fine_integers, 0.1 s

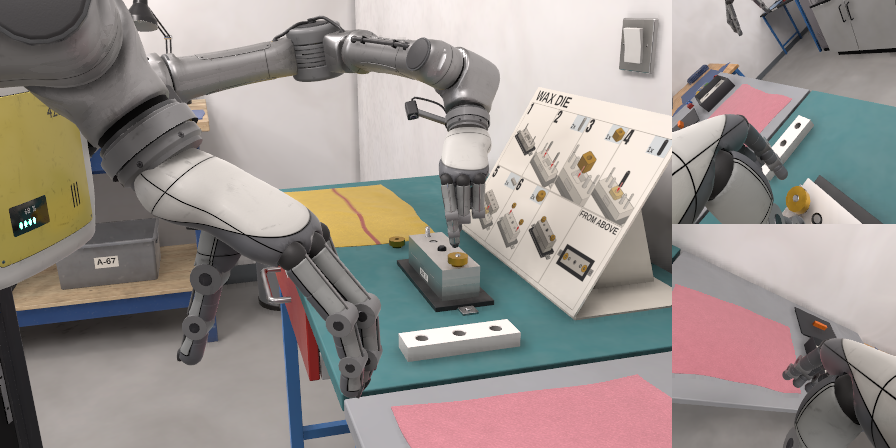R 601 -402 1052, 0 1 -100, 100 -5 0, 104, tips 9 -10 133, 25 112 135, 7 113 135, -11 113 131. L 685 156 957, 0 0 -100, -6 100 0, 26, tips 14 -21 134, 16 -80 136, 7 -47 80, -11 -43 71. Base. Camera 749 -801 1278, -23 92 -31, 97 23 -4
60057,-40249,105160,-22772,-21615,-90,10370,876,-997,13307,2488,11225,13492,650,11268,13534,-1138,11308,13135,68469,15585,95702,-972,31379,-56,2595,1380,-2143,13391,1617,-8009,13551,662,-4705,7973,-1078,-4319,7133,0,0,0

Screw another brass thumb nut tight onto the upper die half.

60047,-40195,105194,-22786,-21625,-82,10370,877,-993,13308,2491,11221,13493,655,11266,13535,-1140,11305,13136,67678,17022,96225,-3431,31212,-41,2590,1413,-2147,13395,1606,-7977,13546,622,-4741,7920,-1080,-4318,7144,-14,-3,0
